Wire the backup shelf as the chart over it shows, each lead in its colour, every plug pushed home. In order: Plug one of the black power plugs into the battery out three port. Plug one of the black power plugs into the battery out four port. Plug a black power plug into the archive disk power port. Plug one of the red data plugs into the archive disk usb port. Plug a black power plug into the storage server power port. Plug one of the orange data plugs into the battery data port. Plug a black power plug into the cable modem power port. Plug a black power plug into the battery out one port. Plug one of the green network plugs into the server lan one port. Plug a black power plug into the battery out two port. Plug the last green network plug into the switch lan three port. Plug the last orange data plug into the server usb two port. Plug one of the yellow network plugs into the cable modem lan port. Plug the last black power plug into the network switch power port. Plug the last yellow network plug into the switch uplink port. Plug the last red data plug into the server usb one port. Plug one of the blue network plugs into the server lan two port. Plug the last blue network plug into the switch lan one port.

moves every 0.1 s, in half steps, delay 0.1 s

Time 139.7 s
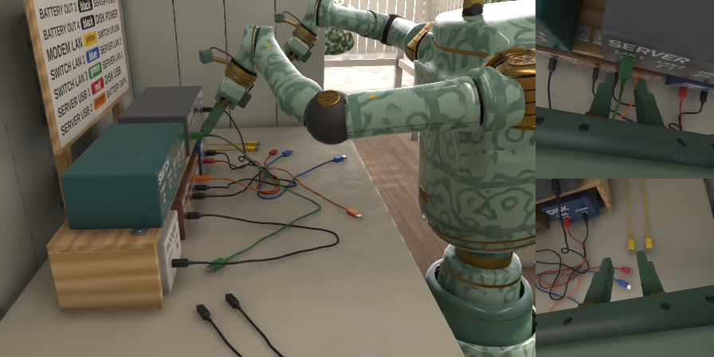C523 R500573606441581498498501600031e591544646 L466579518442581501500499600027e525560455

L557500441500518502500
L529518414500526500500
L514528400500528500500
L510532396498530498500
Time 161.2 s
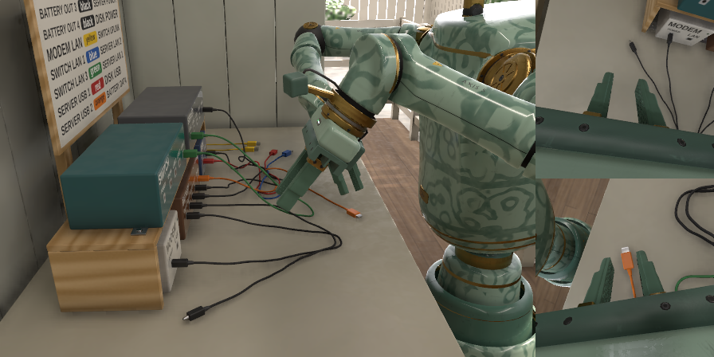C523 R541614499531582452415500447031e526545594 L503573406442581500499500600030e592552369

hold
R502520500
R502540500
R502546500
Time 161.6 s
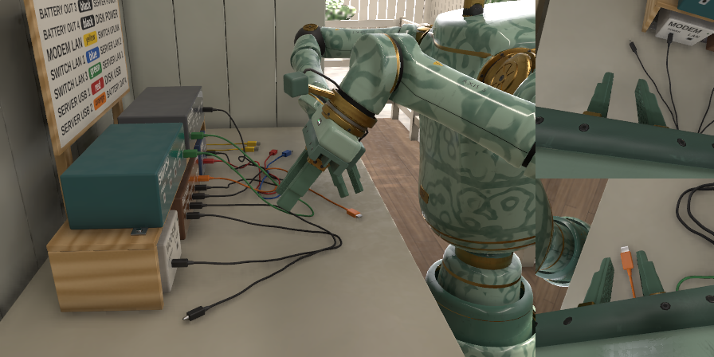C523 R541619499531582452415500447031e526548593 L503573406442581500499500600030e593552369

R500538500
R502528502
R502518502
R500512500
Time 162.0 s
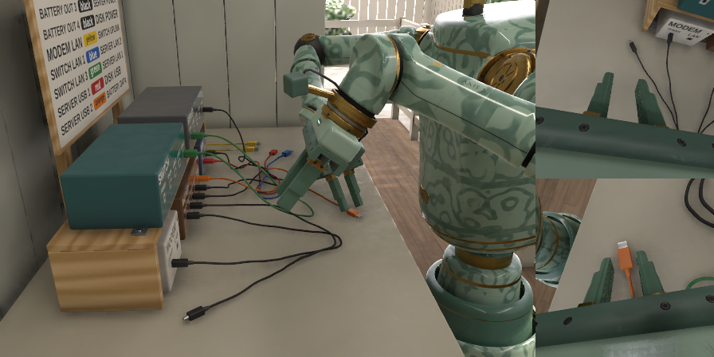C523 R541625499531582452415500447031e526552592 L503573406442581500499500600030e592552369

R500510500 L502500500
hold
hold
R500500500498500500469
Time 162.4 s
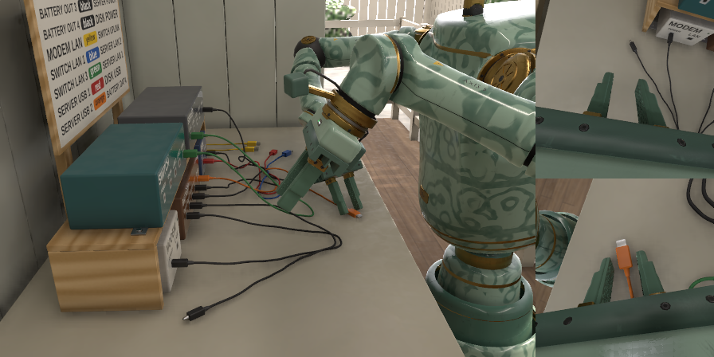C523 R541626499531582452415500447031e526553592 L503573406442581500499500600030e593552369

hold
hold
hold
hold
